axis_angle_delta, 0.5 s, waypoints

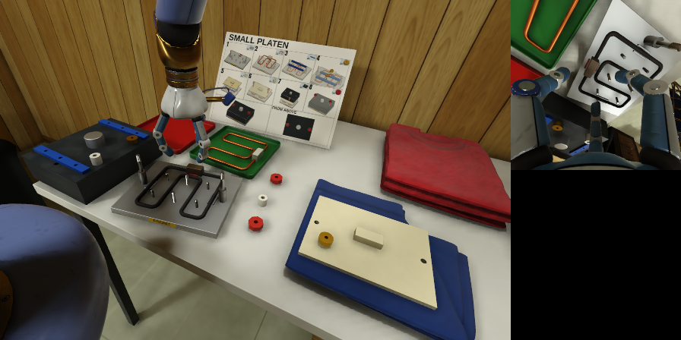R 504 55 96, 0 1 -100, -98 -17 0, 72, tips 0 -51 147, 35 20 147, -36 20 147. Camera 109 -271 416, 74 30 -60, 42 -90 7

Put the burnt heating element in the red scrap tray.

position: 0.3 -0.3 -3.5; rotation: -0.37 -0.44 0.82 1.2; gripper: 3.9; thumb: 0.0 2.2 0.0; index: -1.3 -0.7 0.0; middle: 1.3 -0.7 0.0
